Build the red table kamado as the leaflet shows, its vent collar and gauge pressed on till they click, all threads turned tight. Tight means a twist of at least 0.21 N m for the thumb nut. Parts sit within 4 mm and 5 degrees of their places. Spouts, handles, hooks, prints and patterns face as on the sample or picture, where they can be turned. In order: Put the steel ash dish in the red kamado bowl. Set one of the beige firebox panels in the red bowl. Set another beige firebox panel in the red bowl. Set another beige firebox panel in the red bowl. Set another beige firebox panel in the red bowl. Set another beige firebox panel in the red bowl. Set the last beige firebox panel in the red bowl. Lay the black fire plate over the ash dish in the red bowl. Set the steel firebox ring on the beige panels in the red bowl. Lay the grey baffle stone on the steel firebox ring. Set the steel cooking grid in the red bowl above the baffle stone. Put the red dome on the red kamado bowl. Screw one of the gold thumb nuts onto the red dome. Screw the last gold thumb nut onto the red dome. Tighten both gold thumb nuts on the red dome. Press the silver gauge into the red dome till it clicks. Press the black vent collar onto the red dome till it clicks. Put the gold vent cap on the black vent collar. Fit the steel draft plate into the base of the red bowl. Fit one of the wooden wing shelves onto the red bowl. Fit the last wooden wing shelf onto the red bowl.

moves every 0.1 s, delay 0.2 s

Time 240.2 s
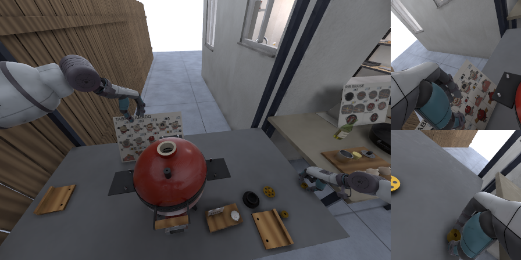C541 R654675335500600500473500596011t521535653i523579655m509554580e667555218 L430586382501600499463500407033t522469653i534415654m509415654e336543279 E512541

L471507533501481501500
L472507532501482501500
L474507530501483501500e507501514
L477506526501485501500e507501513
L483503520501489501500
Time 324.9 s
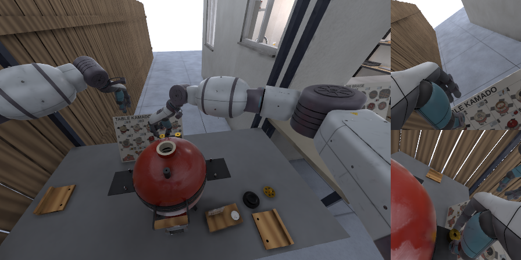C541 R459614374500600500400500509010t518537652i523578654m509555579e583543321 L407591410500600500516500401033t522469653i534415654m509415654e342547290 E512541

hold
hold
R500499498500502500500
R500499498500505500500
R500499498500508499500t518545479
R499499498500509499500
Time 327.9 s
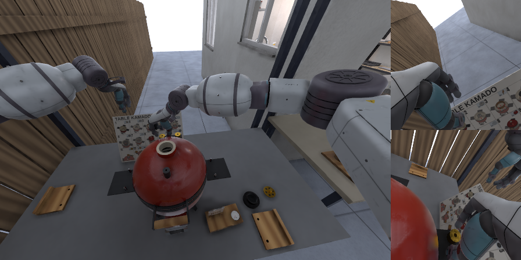C541 R459614374500600500405500530027t521525653i522591654m509553587e585535321 L407591409500600500516500401033t522469653i534415654m509415654e342547290 E512541

R500499500m500501502
hold
hold
R500496500
R500488500
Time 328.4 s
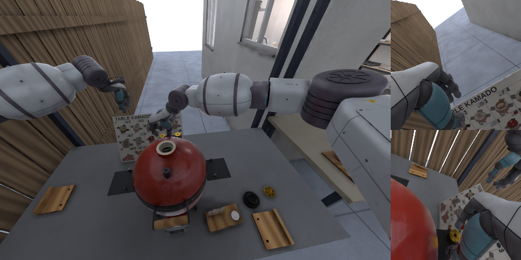C541 R459613374500600500405500530026t521526653i522591654m508554593e585535321 L407591409500600500516500401033t522469653i534415654m509415654e342547290 E512541

R502482500500497500500
R505482500500492500500
R509487501500488500500
R512494502500484500500e504513499
R514499503499482500500
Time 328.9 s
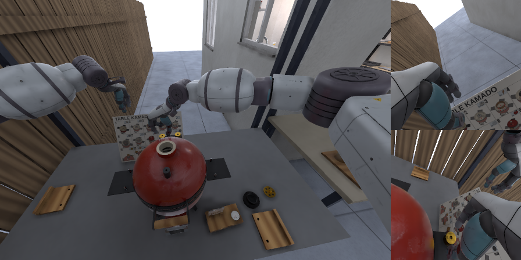C541 R460607374500600500403500525026t521526653i522591654m508554593e587534320 L407591409500600500516500401033t522469653i534415654m509415654e342547290 E512541

R513500502499481500500
R513501501500481499500
R513500502500481499500
R513500502500481500500e492509503
R513501502499481500500
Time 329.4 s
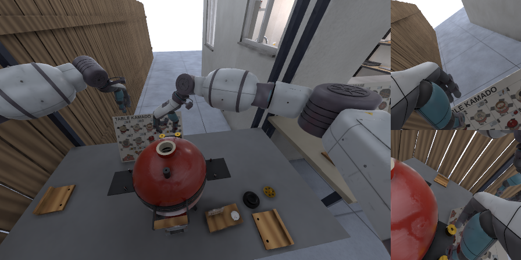C541 R467606374500600501400500492026t521526653i522591654m508554593e588543320 L406591409500600500516500401033t522469653i534415654m509415654e342547289 E512541

R513500502499481499500
R513500502500481499500
R512501502500481499500
R512503501500483499500e488500503
R509506501500487499500
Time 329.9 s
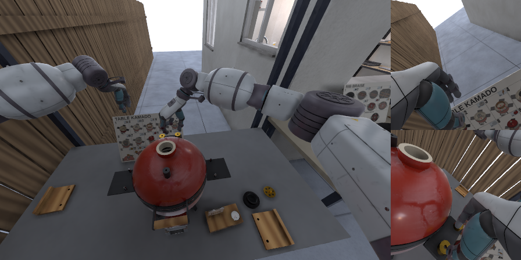C541 R474605375499600500409499458026t521526653i522591654m508554593e584548321 L406591409500600500516500401033t522469653i534415654m509415654e342547289 E512541

R506511501500492499500
R503518500500496499500
R501517501
R500512500
R500507500
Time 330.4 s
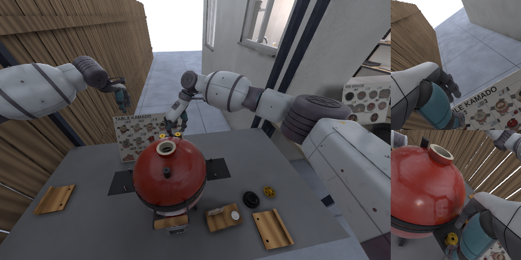C541 R479611376500600500420500439026t521526653i522591654m508554593e580551322 L407591409500600500516500401033t522469653i534415654m509415654e342547290 E512541

R500501500
hold
hold
Rt500502500i500498500
Rt500504500i500496500
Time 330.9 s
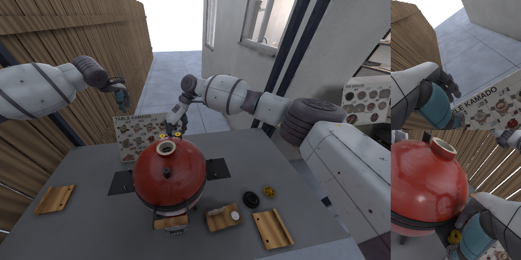C541 R479614376500600500420500439026t521526653i522591654m508554593e579553322 L407591409500600500516500401033t522469653i534415654m509415654e342547290 E512541

R500500500500499500500
Rt500503500i500496500
Rt500503500i500496500
Rt500503500
Rt500503500i501496500
Rt500503500i501496500
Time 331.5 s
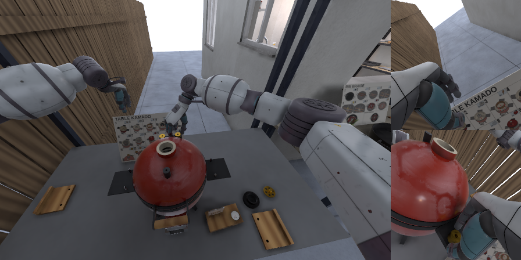C541 R479614376500600501421500439019t521530653i522586654m508554593e579553322 L407591409500600500516500401033t522469653i534415654m509415654e342547290 E512541

R500500500500502500500t500503500
R500500500500505500500t500499500i500496500
R500500500500507500500e507496499
R500500500500508500500t500505499i500496499
R500500501500509500500t502523494i503480493m500500497
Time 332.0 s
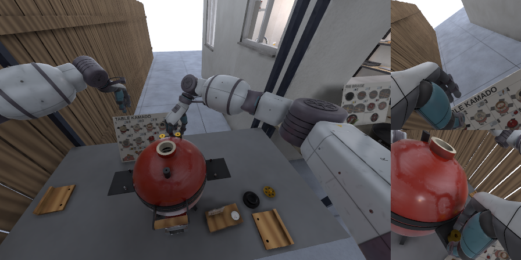C541 R479614376500600500419500442014t522533653i524581655m508554593e580553321 L407591409500600500516500401033t522469653i534415654m509415654e342547290 E512541

R500501500500508500500t503534489i505470488m500499496
R500500500500508500500t504533489i505470488
R500500501500508501500t505535487i506467486m500500496
R499500501500508501500t506539484i507463483m500500496
R500500501500509500500t507543481i508460480m500500496
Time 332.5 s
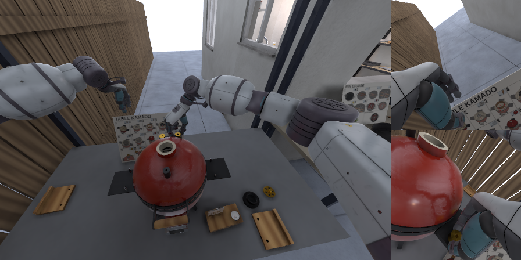C541 R479614376501600500411501454010t520535653i523579654m508554589e585552320 L407591409500600500516500401033t522469653i534415654m509415654e342547290 E512541

R499500501500509500500t507543481i507459480m500500496
R499500501500508500500m500500496e508495498
R499500501500508500500m500500496
R499500502500509500500
R499500502500507501500t510543481m500501497
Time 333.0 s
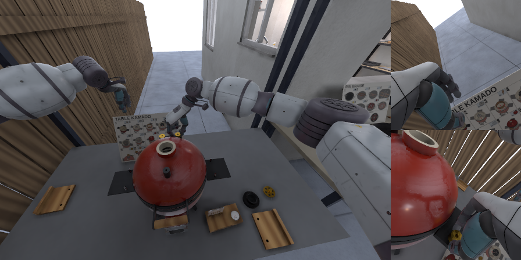C541 R479614376501600500405501469010t519536652i524578654m509554583e589551319 L406591409500600500516500401033t522469653i534415654m509415654e342547290 E512541

hold
hold
R499500502500501500500
R499500502500504500500
R499500502500507500500
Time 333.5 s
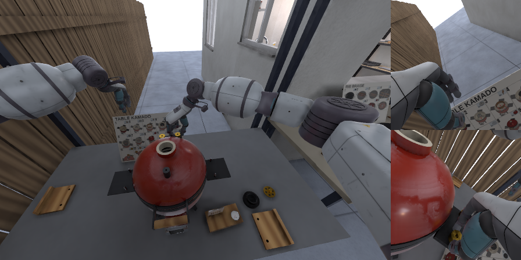C541 R479614376500600500403500477010t519536653i524578654m509555579e591550318 L406591409500600500516500401033t522469653i534415654m509415654e342547290 E512541

R500500502501508500500
R500500502501508500500
R499500502500508500500e506492498
R499500502500508500500t511543480m500501500
R500499502500506501500
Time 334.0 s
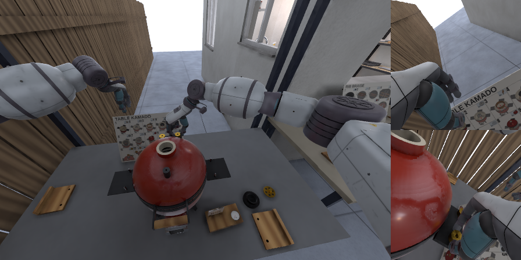C541 R479614376501600500401501488010t519536653i524578654m509555579e594549317 L406591409500600500516500401033t522469653i534415654m509415654e342547290 E512541

R500499502
hold
hold
R500500502500502500500
R500499502500505500500
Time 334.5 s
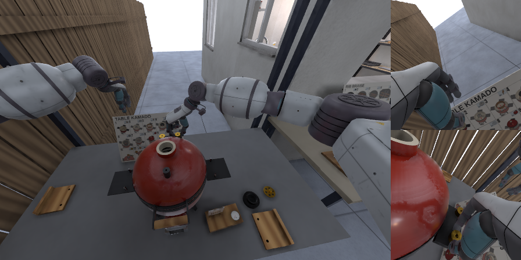C541 R479614375500600500400500495010t519536652i524578654m509556579e596547317 L406591409500600500516500401033t522469653i534415654m509415654e342547290 E512541

R500499502501508499500
R500499502501509500500t512544481i507460481
R500499502500509500500
R500499502500509500500
R500500501500507500500
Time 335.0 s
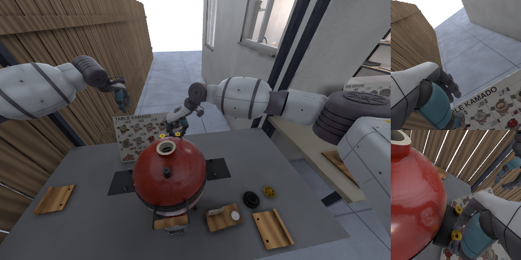C541 R479614376500600500400500506010t518536652i525578654m509556579e598545316 L407591409500600500516500401033t522469653i534415654m509415654e342547290 E512541

hold
Rt514544480
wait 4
R500500501t516544480i507461481
hold
hold
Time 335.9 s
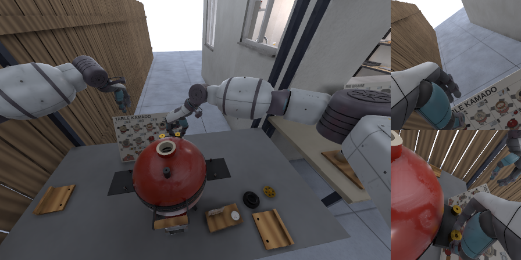C541 R479614376500600500401500513010t518536652i525578654m509556579e599544315 L407591409500600500516500401033t522469653i534415654m509415654e342547290 E512541

hold
R500500500500502500500
R500500500500504500500e501492500
R500500500500507500500
R500500500500509500500
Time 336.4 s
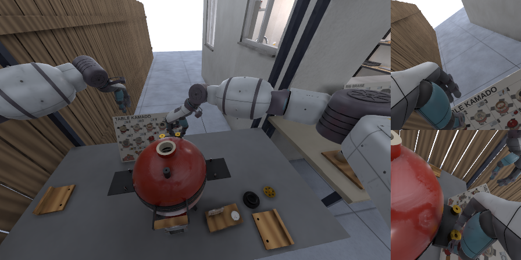C541 R479614376500600500401500513011t521536653i524578654m509556579e599544315 L407591409500600500516500401033t522469653i534415654m509415654e342547290 E512541

R500500500500509500500
R500500500500509500500
R500500500501508500500
R500500500501506500500
hold
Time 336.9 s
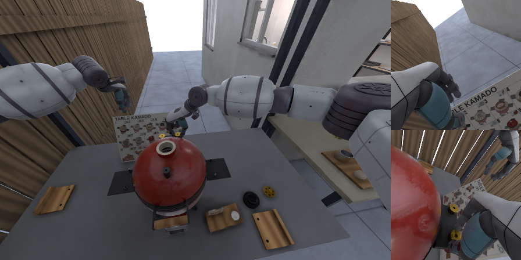C541 R479614376500600500403500526011t520536653i524578654m509556579e600539315 L406591409500600500516500401033t522469653i534415654m509415654e342547290 E512541

hold
hold
R500500500500504500500
R500500500500508500500
R500500500500509500500e499486500
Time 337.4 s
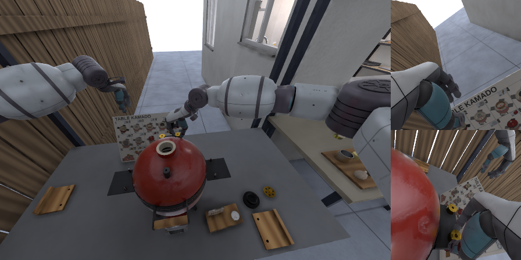C541 R479614376500600500405500530011t520536652i524578654m509556579e601538315 L406591409500600500516500401033t522469653i534415654m509415654e342547290 E512541

R500500500500509500500
R500500500500509500500t516545480i508462482
R500500500500497500500
hold
hold
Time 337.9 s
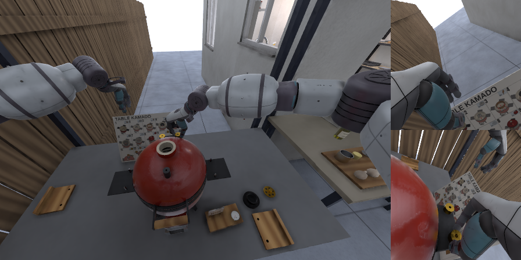C541 R479614376500600500409500542010t519536652i524578654m509556579e601533315 L407591409500600500516500401033t522469653i534415654m509415654e342547290 E512541

hold
hold
R500500500500498500500
R500500500500494500500
R500500500500492500500
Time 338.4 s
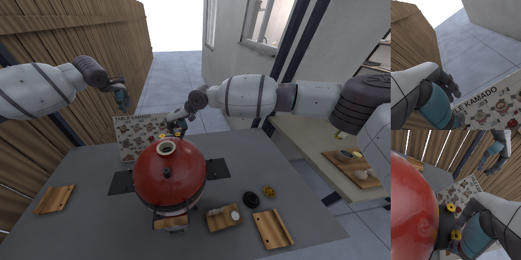C541 R479614376500600500407500536011t520536653i524578654m509556579e601535315 L407591409500600500516500401033t522469653i534415654m509415654e342547290 E512541

R500500500500492500500
R500500499500495500500
hold
hold
hold
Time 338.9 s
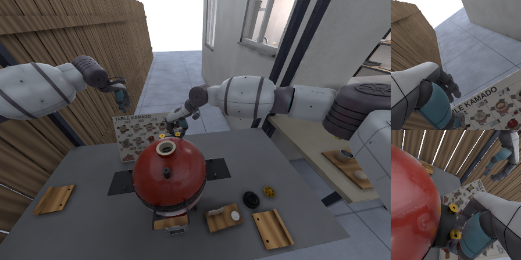C541 R479614376500600500403500523011t524536653i523578654m509556579e600540315 L407591409500600500516500401033t522469653i534415654m509415654e342547289 E512541

R499500499500504500500
R499500499500507500500
R500500498500509500500e502487499
R499500499500509500500
R499500499500507500500
R500500499500505500500
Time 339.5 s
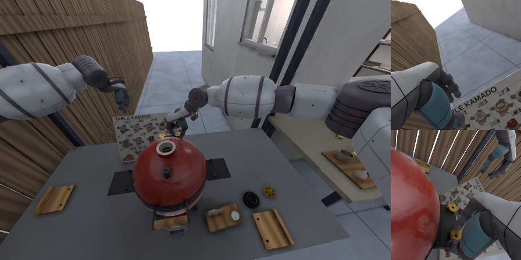C541 R479614376500600500405500530011t523536653i523578654m509556579e600537315 L406591409500600500516500401033t522469653i534415654m509415654e342547290 E512541

R500500500500504500500
R500500500500499500500
hold
hold
hold
